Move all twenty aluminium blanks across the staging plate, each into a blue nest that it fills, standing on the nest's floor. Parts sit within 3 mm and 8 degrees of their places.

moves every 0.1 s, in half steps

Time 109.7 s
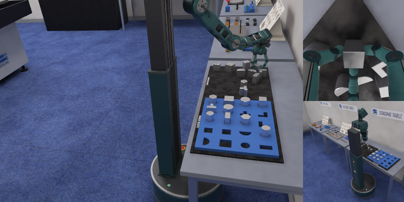C530 R665704688500600500505500400040t500471653i526515653m478513653e607641641

Rt500507497i491495496m507496496
Rt500514494i483490492m514492492
Rt500515494i482489492m515491492
R500492500t500516494i481489491m516491492
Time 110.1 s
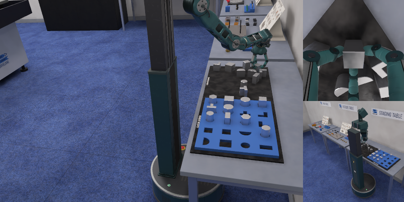C530 R665704687500600499505499400038t500472652i525514652m479512651e607641641

R500472500i481488491
R501448496
R500428483501504499500i481488491
R497418463500510500500
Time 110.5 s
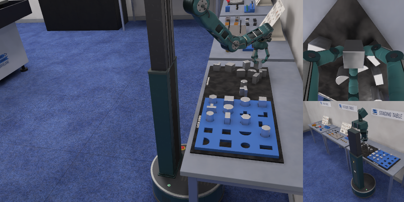C530 R665692685501600500503500400037t500472652i525514652m479512651e606642640

R494418432501518501500
R491430404501524501500
R483460383499532501500
R478488372499536501500
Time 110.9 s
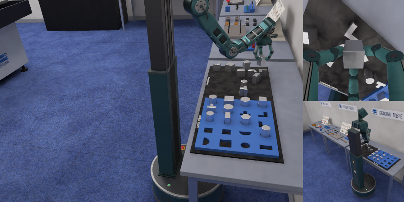C530 R663680664501600500483501402037t500472652i525514652m479512651e602647631

R472500369499538501500t500516493i481488490
R468500370499540501500i481487490
R462500370499542501500i481487490m514492493
R455502372499544501500i481487490
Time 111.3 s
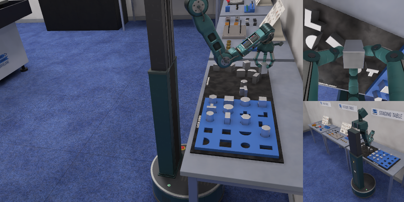C530 R656680636501600501454501411037t500472652i525514652m479512651e592655619

R451502373499546501500i481487490
R448500376499548501500i481487490
R442500379499550501500i481487491
R437500382499552501500i481487491
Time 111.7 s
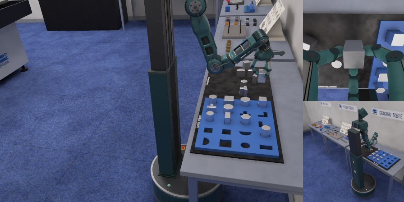C530 R644680610501600501426501433037t500472652i525514652m479512651e579660611

R432500383499554501500i481487491
R430500383499556501500i482487490
R427500386499558501500i482487490
R425500388499560501500i482486491
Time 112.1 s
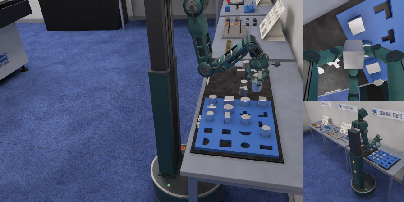C530 R629680585501600501405501469037t500472652i525514652m479512651e568662608

R423502390499560501500i482486491m514492494
R421502392499562501500i482486491
R418500392499562501500i482486491
R417498393497560503500i482486490
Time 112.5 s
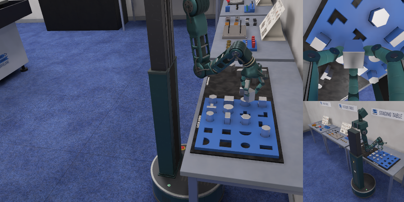C530 R612680562501600501401501514037t500472652i525514652m479512651e562663606

R414500396497558503500i482486490
R410506398499556501500i482486490
R406526402499554501500i482486490
R406546408499552501500i482486490
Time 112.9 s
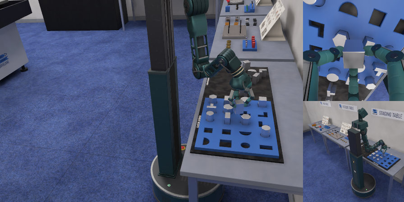C530 R593684541501600501415500552037t500472652i525514652m479512651e560662602

R412562419499546501500i482486490
R426566436497536503500i482486490
R447558457497524503500i482485490
R469540475499514501500i482485490
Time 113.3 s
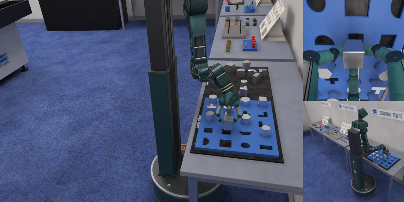C530 R579697529500600501429500570037t500472652i525514652m479512651e557662602

R486520489i482485490
R494506497499502501500i482485490
Ri482485490
Ri482485490
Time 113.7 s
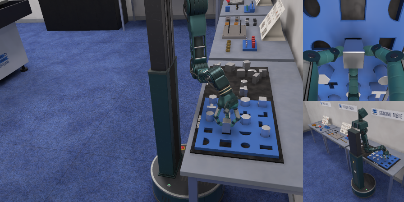C530 R578698528500600500430500572037t500472652i525514652m479512651e556662602

Ri482485490
R503502500i482485490
R503506500i482485490
R500510500i482485490
R499510501i482485490
